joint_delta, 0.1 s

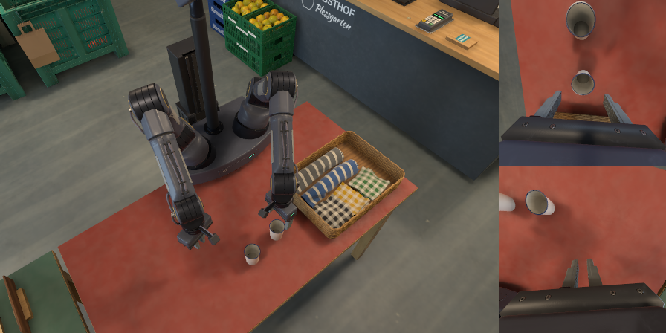R joints -9 22 -28 98 -11 57 -31, 443 -346 192, 1 0 -100, 34 -94 0, 16. L joints -38 57 -12 74 -9 61 -52, 509 -56 140, 0 1 -100, -100 -5 0, 80. Torso joints 534. Base. Camera 907 -464 1216, -48 34 -80, 59 81 -1

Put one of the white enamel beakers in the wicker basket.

L503518505498500483498500
